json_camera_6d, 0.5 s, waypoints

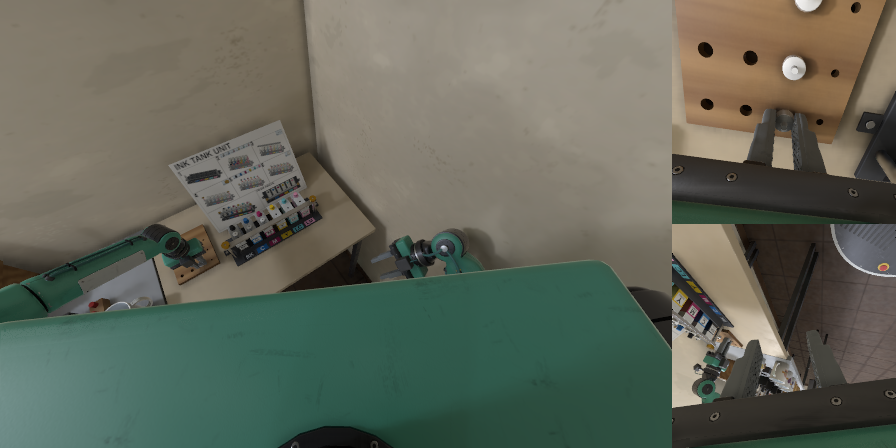R 131 130 664, -67 39 63, 48 87 -2, 44. L -503 146 828, 0 50 87, 83 -49 27, 17. Base. Head -6 61. Camera 826, 0 -49 -87
{"right": {"position": [0.131, 0.130, 0.664], "rotation": [0.560, -0.291, 0.775, 0.485, 0.874, -0.022], "gripper": 0.044}, "left": {"position": [-0.503, 0.146, 0.828], "rotation": [-0.561, -0.718, 0.413, 0.828, -0.489, 0.275], "gripper": 0.017}, "base": [0.000, 0.000, 0.000], "head": [-0.106, 1.058]}

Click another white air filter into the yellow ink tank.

{"right": {"position": [0.131, 0.130, 0.664], "rotation": [0.560, -0.292, 0.775, 0.485, 0.874, -0.022], "gripper": 0.044}, "left": {"position": [-0.469, 0.080, 0.760], "rotation": [-0.562, -0.719, 0.409, 0.827, -0.491, 0.274], "gripper": 0.000}, "base": [0.000, 0.000, 0.000], "head": [-0.104, 1.058]}
